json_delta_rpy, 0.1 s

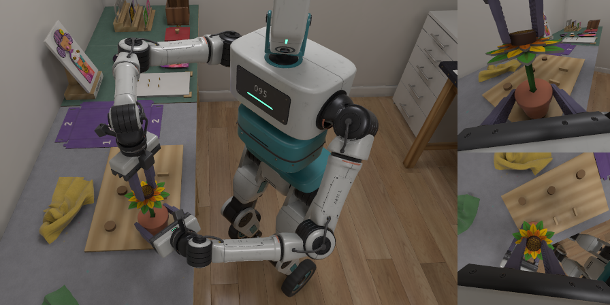R 508 -65 203, 0 0 -100, -95 -32 0, 39. L 508 -67 66, 2 -90 -43, -100 -3 0, 91. Base. Camera 718 528 966, -45 -52 -72, -76 65 0

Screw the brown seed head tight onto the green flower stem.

{"right": {"rotation": {"roll": 0.0, "pitch": 0.0, "yaw": -9.7}, "grip": 0.38}, "left": {"grip": 0.67}}
